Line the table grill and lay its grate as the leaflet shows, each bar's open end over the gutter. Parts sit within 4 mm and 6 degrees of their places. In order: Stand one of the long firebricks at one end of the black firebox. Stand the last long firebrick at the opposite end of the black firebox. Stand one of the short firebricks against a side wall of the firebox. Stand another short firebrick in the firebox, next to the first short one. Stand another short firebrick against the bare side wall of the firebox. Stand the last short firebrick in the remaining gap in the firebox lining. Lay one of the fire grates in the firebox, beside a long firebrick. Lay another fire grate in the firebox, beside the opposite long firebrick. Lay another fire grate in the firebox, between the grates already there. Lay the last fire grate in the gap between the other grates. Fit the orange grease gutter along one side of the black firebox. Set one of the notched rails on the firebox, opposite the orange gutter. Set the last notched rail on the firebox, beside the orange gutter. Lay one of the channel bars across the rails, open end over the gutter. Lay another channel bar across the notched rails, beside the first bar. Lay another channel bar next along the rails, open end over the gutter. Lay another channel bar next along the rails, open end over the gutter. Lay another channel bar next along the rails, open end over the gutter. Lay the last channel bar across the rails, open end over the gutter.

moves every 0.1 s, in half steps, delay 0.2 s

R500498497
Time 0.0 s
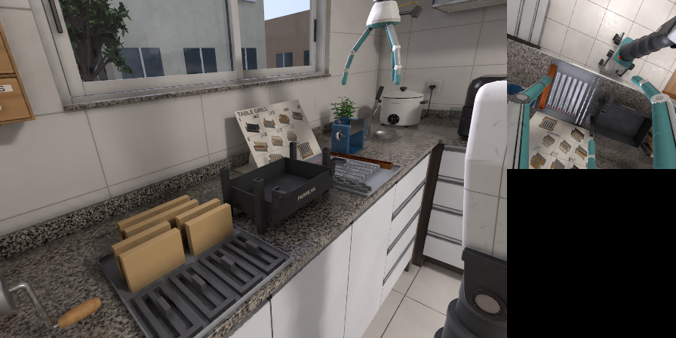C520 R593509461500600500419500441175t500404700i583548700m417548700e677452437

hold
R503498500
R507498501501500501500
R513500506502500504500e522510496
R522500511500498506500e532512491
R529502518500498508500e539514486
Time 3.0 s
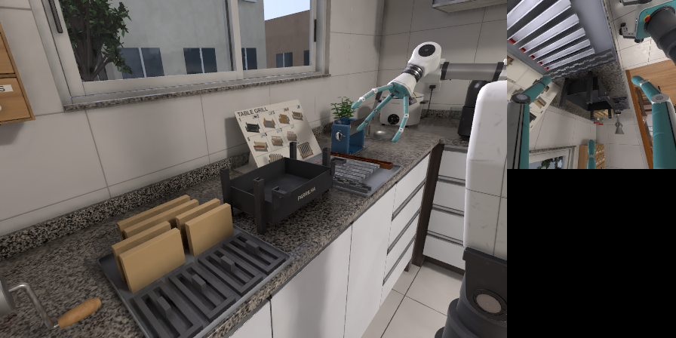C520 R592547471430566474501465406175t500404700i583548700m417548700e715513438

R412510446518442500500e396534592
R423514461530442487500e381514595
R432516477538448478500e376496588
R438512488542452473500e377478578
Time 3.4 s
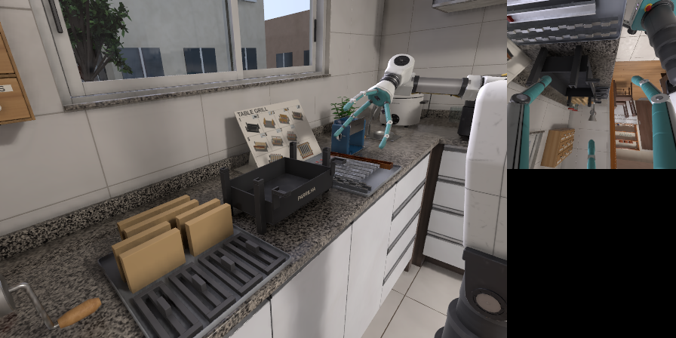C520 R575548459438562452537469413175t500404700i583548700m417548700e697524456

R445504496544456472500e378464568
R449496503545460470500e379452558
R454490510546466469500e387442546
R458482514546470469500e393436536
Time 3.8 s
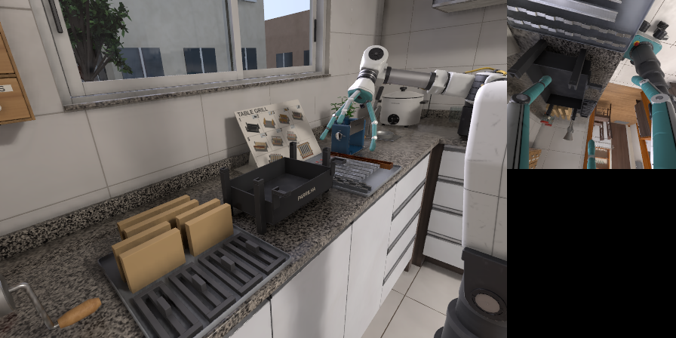C520 R568550458457577453553480418175t500404700i583548700m417548700e682522465

R463476518546474469500e395430527
R467470519545478470500e405428520
R471464520542482473500
R476462518540486476500
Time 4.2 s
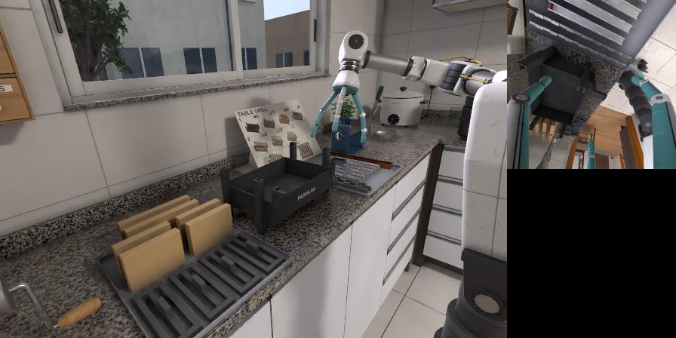C520 R562549462479593470565490424175t500404700i583548700m417548700e660510473

R481462518536490478500
R483464517533492481500
R485466514527494484500e454450494
R488470511523496486500
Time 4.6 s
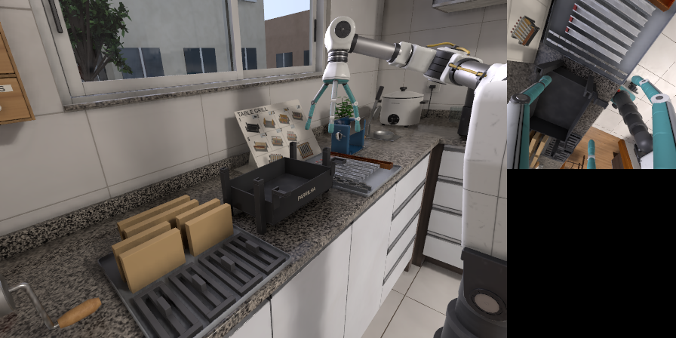C520 R560545466491599486568496427175t500404700i583548700m417548700e651503474

R493476507518498489500
R495482503512498492500
R497488500
R499492499
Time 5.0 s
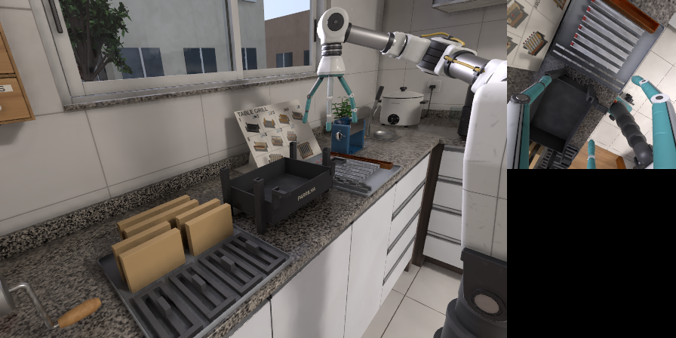C520 R559541469499600498570499428175t500404700i583548700m417548700e645495473

hold
hold
hold
hold
hold
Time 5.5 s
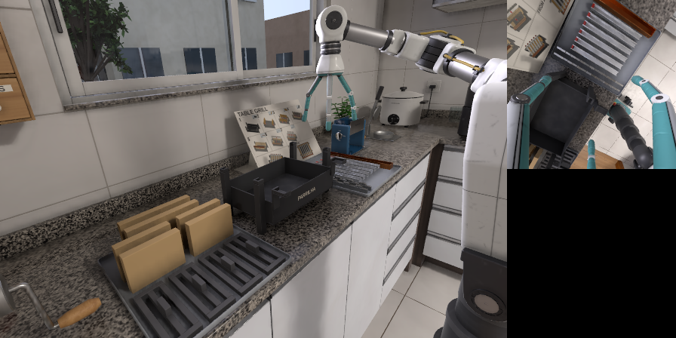C520 R559540469500600500570500429175t500404700i583548700m417548700e643494472

R500496494
R498496493
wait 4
B500501500
B500507500
B499519500
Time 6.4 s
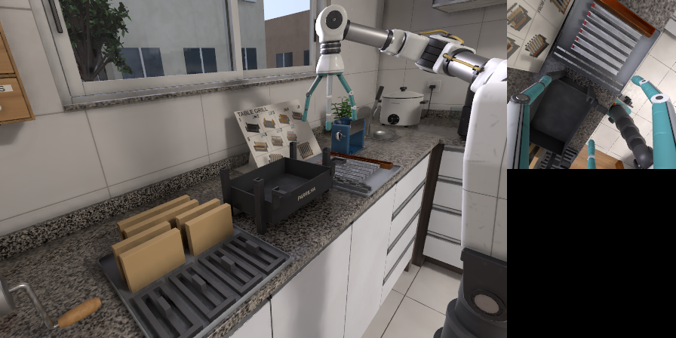C520 R559540469500600500570500429175t500404700i583548700m417548700e643494472

B498532500
B497544500
B497554500
B497562500
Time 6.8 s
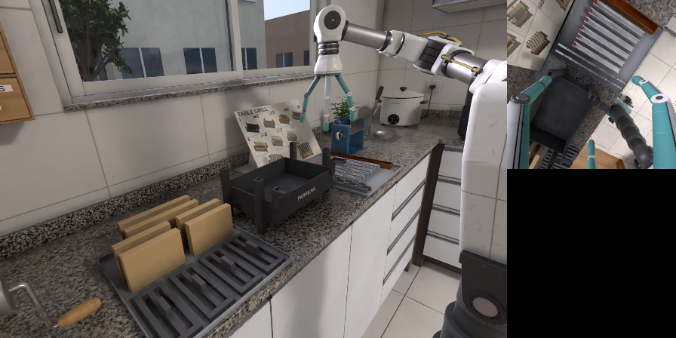C520 R555540466500600499570500429175t500404700i583548700m417548700e637493468

B497566499
B497567499
R506498500 B496566500
B496563500
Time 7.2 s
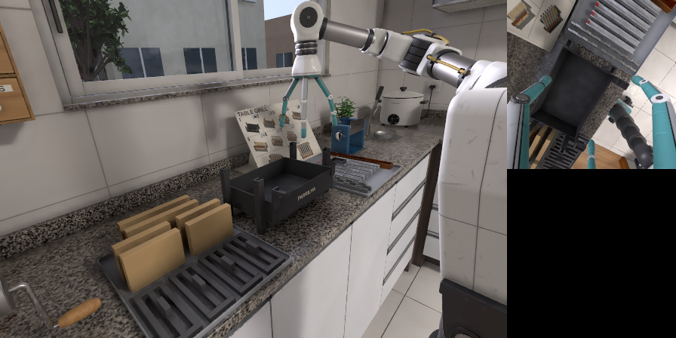C520 R534539449500600500570500429175t500404700i583548700m417548700e617493452

B497558500
B498550500
B498540500
B498528500
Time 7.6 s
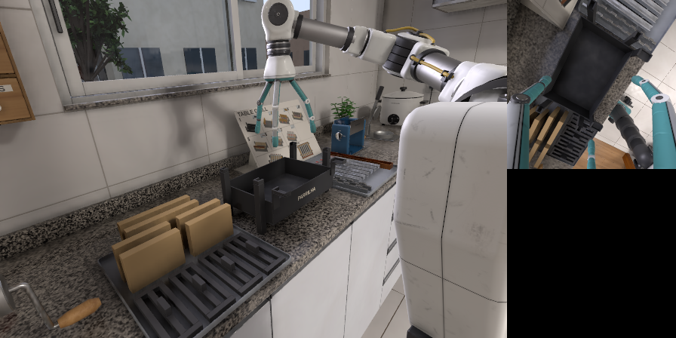C520 R512539430500600500570500429175t500404700i583548700m417548700e595494433

B499515500
hold
hold
hold
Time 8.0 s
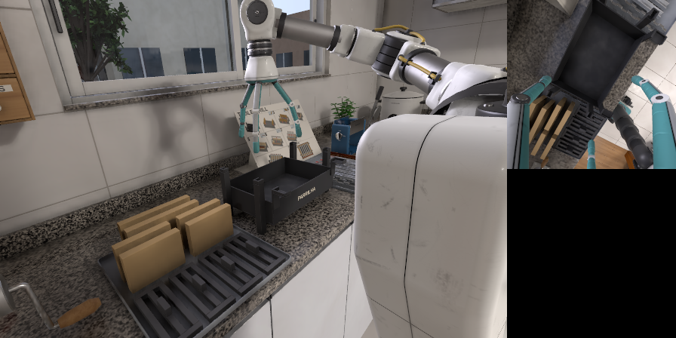C520 R504539424501600500570500429175t500404700i583548700m417548700e590494428

hold
hold
hold
hold
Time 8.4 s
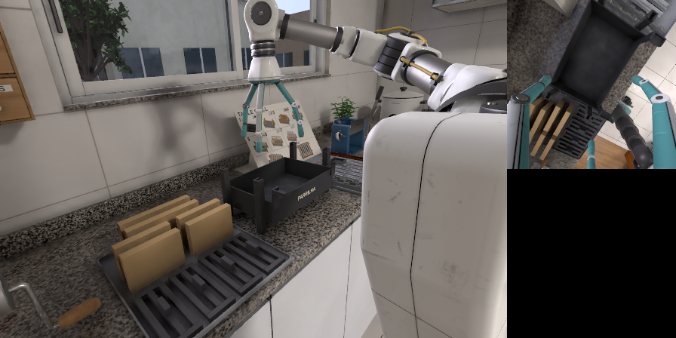C520 R506540425500600499570500429175t500404700i583548700m417548700e590494428

hold
hold
R498498496
R488502492t500506500i495497500m505497500e497490497
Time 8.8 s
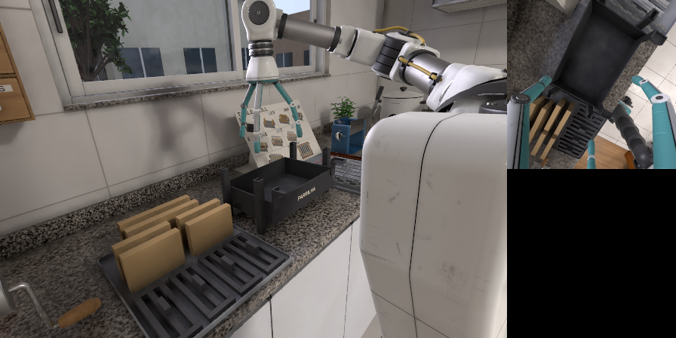C520 R505540424500600500570500429175t500404700i583548700m417548700e589494428

R472506489t500512500i490494500m510494500e486482495
R444516482t500512500i490494500m510494500e459482495
R415528475t500511500i491495500m509495500
R388538467t500511500i490495500m510495500
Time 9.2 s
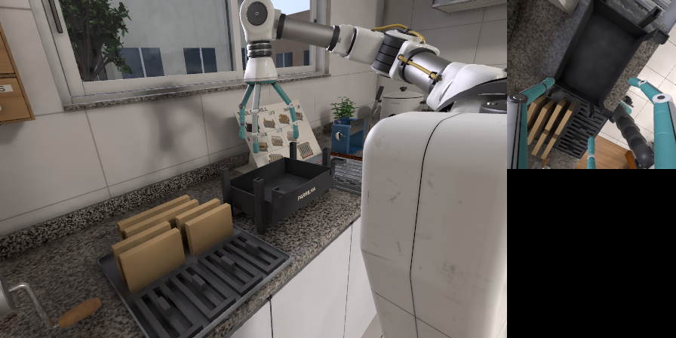C520 R503540424500600500570500429160t500414700i575543700m425543700e588492428

R370546462t500511500i490495500m510495500
R363550459t500511500i491494500m509494500
R359552457t500511500i491494500m509494500
R359552457t500511500i490494500m510494500
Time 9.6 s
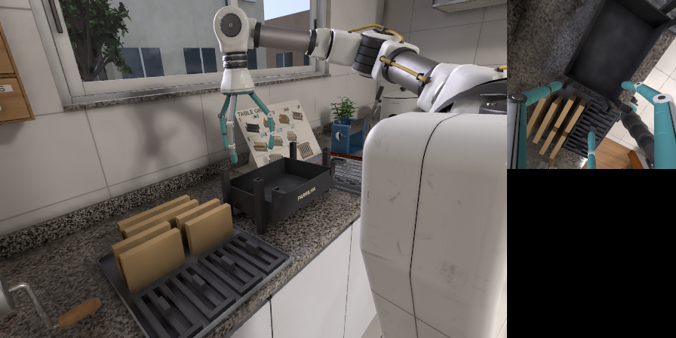C520 R487546420501600499570499429132t500428700i563537700m437537700e575491427

R357552456t500511500i490495500m510495500
R359554458t500511500i490495500m510495500
R359554458t500511500i490494500m510494500
R360556459t500512500i490494500m510494500
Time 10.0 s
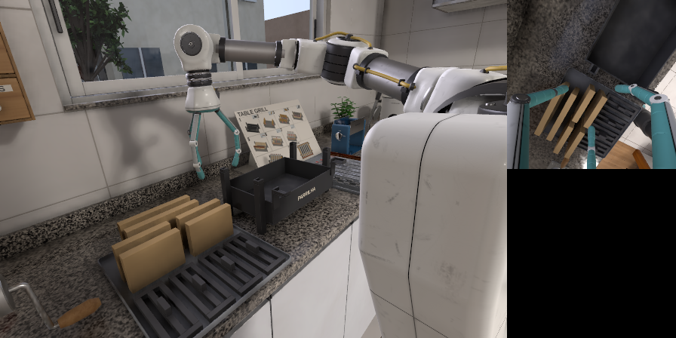C520 R465554414501600499570499429103t500443700i551529700m449529700e554494423

R362556460t500512500i490494500m510494500
R373556462t500512500i490494500m510494500
R389552466t500512500i490494500m510494500
R422544474t500512500i489494500m511494500
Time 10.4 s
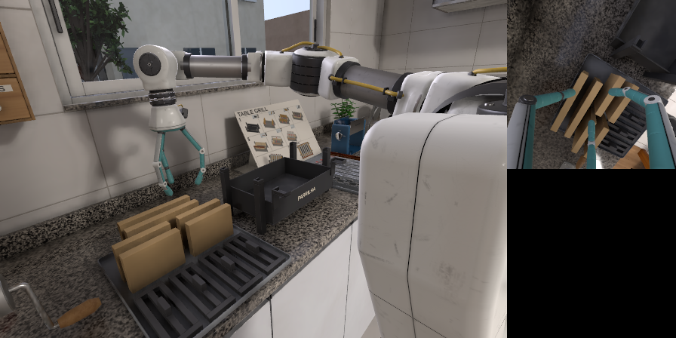C520 R443563408501600499570498429073t500458700i538522700m462522700e534499414

R451532483t500506500i490494500m510494500
R477520490t500505500i495497500m505497500
R491512495t500504499i496498499m504498499
Rt500511497i489494496m511494496
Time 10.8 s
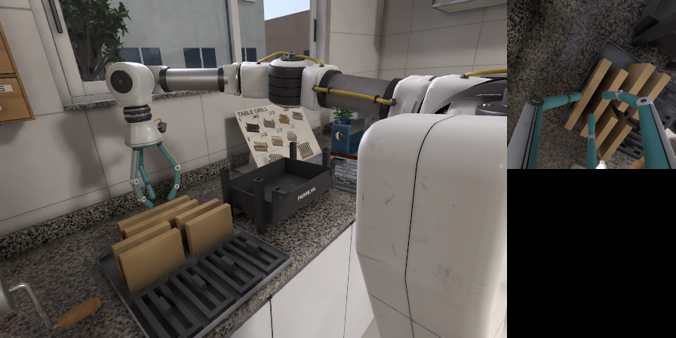C520 R431570404501600499570499429045t500471700i525514700m475514700e520503405

R500502497501500501500t500500499i499500500m501500500
Rt500497501m498501501
R500498497
hold
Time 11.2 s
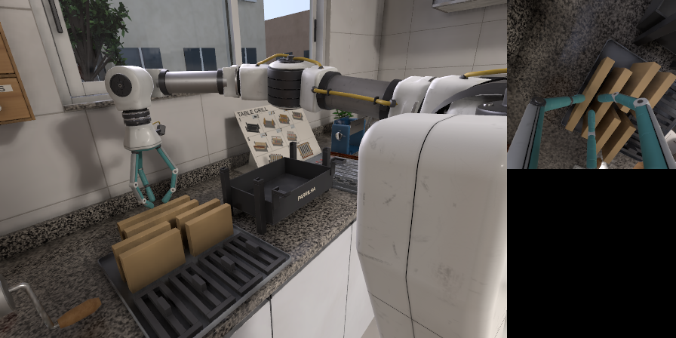C520 R430571404500600500570500429033t500476698i520512698m480512698e519504404

Ri501500500
hold
R497506497
R497516497
R497528497
R497536497
R498536496
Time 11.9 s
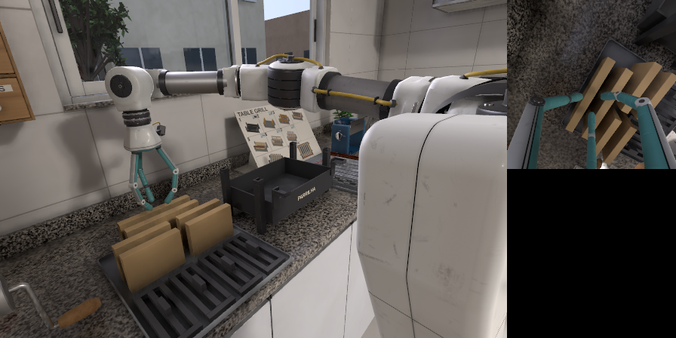C520 R430572404500600500570500429041t500473699i524514700m477513699e519505404

R500534497t500503500i498499500m502499500
R500522497t500508500i493496500m507496500
R500512497t500503500i498499500m501499500
Rt500506498i492495498m508495498
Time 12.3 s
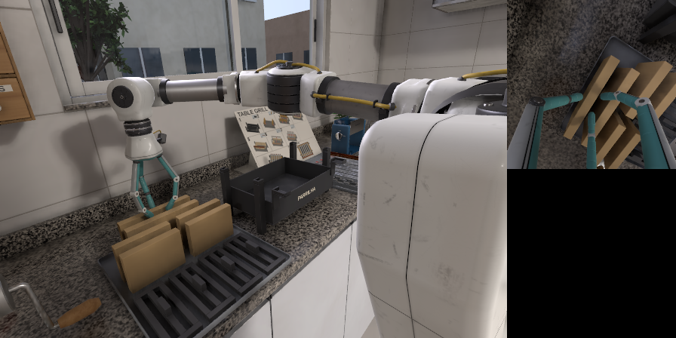C520 R429578404500600500570500429040t500474699i523513700m478513699e519507405

R501502496t500512495i484491494m515491494
Rt500521493i475485490m525486490
Rt500521494m520487492
Rt500522493i490487495m511487495
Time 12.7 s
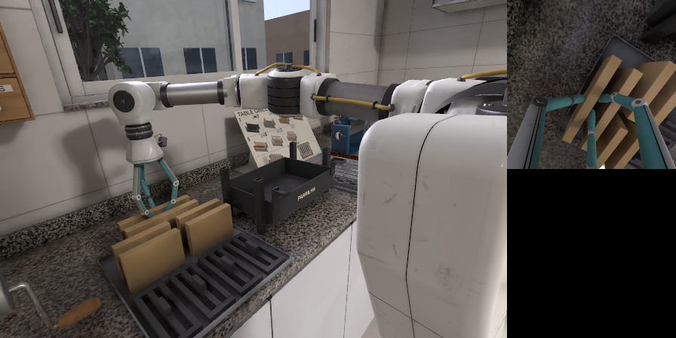C520 R429579405500600500570500429022t500480698i514509698m487509698e519508405

Rt500521493i493486496m506486496
R500496497i494485496m506485496
R500486497m505484496
R500470497i495484495m505483495
R500440497
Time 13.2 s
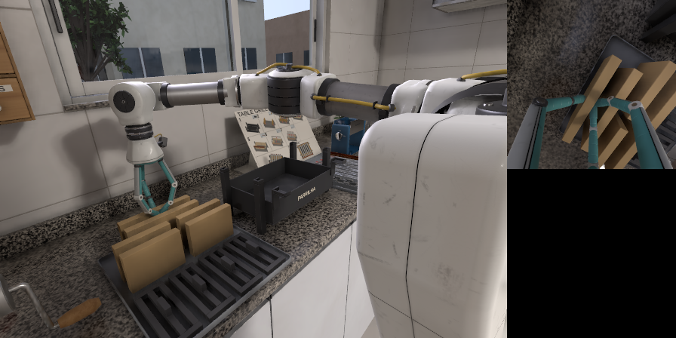C520 R430579405500600500570500429012t500480698i506508696m495507696e519508405

R503408497i496484495m504483495
R510376501501494501500
R523356507500488500500i497484496m503483496
R544352523500476500500t500521493i487489493m513489493
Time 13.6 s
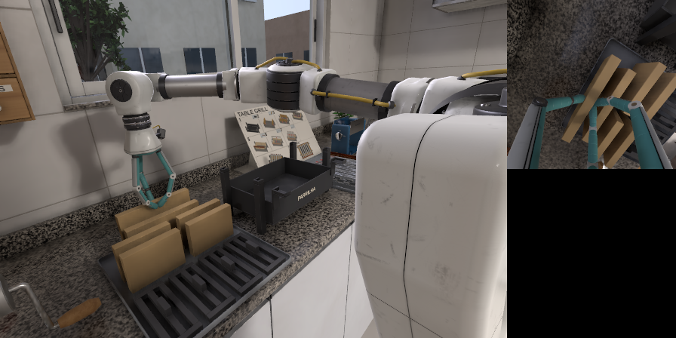C520 R430569405500600500571500429012t500479699i506507696m495507696e519503404

R564360533500464500500
R585380546500454500500
R601398558501450499500
R613418565500448497500
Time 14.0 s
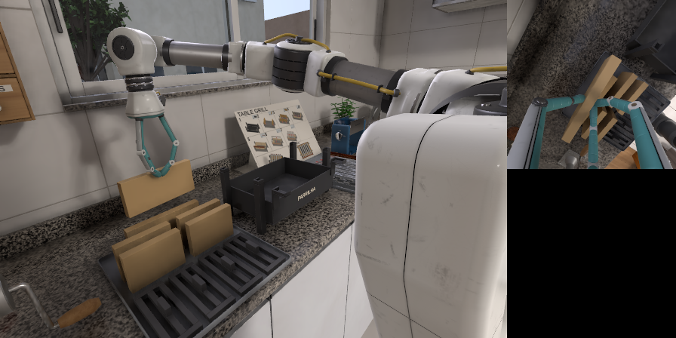C520 R436551408500600500579500438012t500480698i505508696m496508696e523495405

R622434568500446497500
R626450569500446497500i488487493m512486493
R627460570499444499500e612488551
R629470572500446497500e615492546
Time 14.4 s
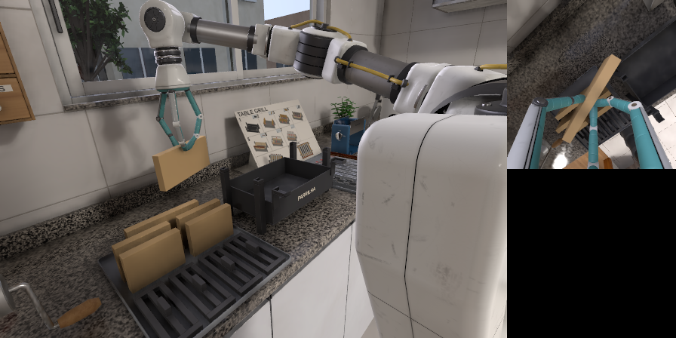C520 R453539419500600500593500462012t500480698i505508696m496508696e537489413

R629478574500446497500e617484537
R629484574500446497500e617488531
R629486574500446497500e615496527
R630488573500444497500e613502523
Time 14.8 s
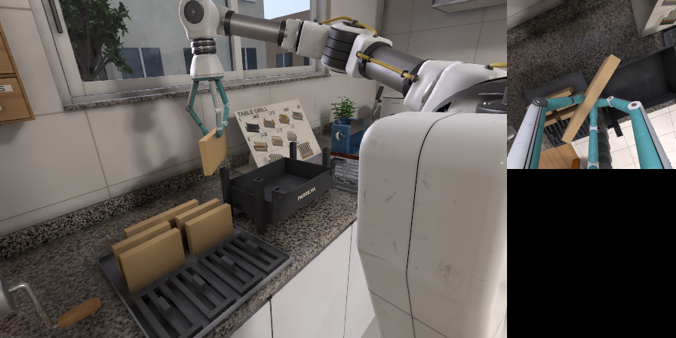C520 R473536431501600500600499491012t500480698i505507696m496507696e555487421

R630490573500444497500e616496514
R630490573500444497500e612496509
R630490573500446497500i489486493m511486493e611502505
R630492573500446497500e604512504
